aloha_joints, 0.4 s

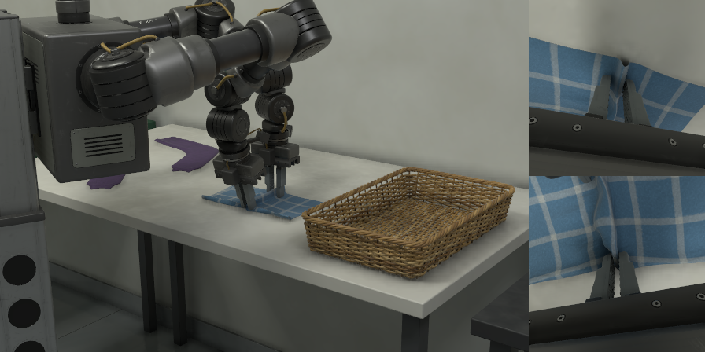R joints 102 -5 -122 120 -56 -23 1, 413 3 16, 27 15 -95, 48 -87 0, 9. L joints 100 3 -120 92 -61 8 28, 509 54 14, 0 1 -100, 48 -88 -1, 18. Torso joints 674. Base. Camera -296 -1560 590, 42 86 -29, 90 -44 -2
[1.739, 0.052, -2.091, 1.610, -1.062, 0.147, 0.484, 0.17, 1.788, -0.086, -2.123, 2.097, -0.975, -0.399, 0.022, 0.08, 0.674, 0.000, 0.000, 0.000]

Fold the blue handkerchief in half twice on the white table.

[1.733, 0.048, -2.099, 1.586, -1.062, 0.157, 0.467, 0.54, 1.780, -0.076, -2.122, 2.076, -0.964, -0.386, -0.007, 0.55, 0.673, 0.000, 0.000, 0.000]
